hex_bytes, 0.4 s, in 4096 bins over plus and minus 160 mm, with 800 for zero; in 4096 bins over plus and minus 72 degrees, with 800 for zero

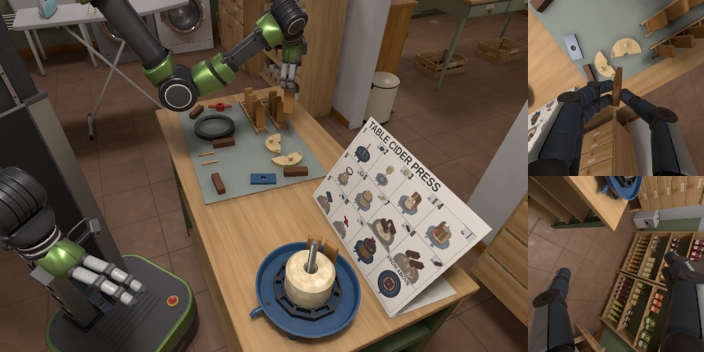R -248 553 294, 72 64 -28, 60 -77 -23, 126, tips 0 -75 146, 12 74 147, -12 74 147. L 83 497 974, -1 100 1, 29 0 96, 5, tips 0 12 144, 12 -11 146, -12 -10 147. Base. Camera 773, 0 67 74, 100 -1 0

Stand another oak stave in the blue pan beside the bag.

7FC80080180080080000080080080080080080080080080051B3487AE80A7E9929FFF800800800800800800800800800800800800
